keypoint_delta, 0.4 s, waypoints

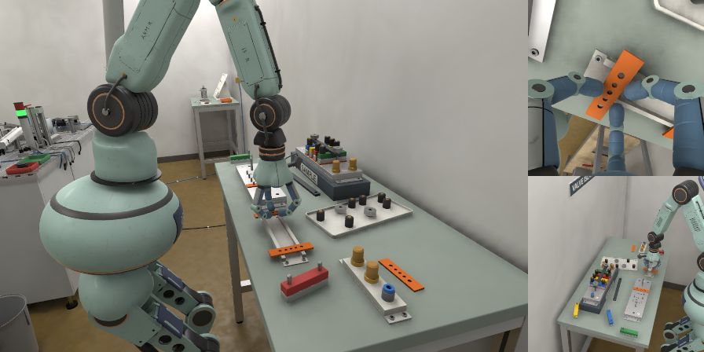R 9 362 684, -1 100 0, 24 0 -97, 24, tips 0 -23 133, 15 10 131, -16 10 131. Base. Camera 390, -2 35 94, 100 4 0

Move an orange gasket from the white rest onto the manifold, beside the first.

R492442556502500489495501519t500504498i498497499m502498499 B500500500
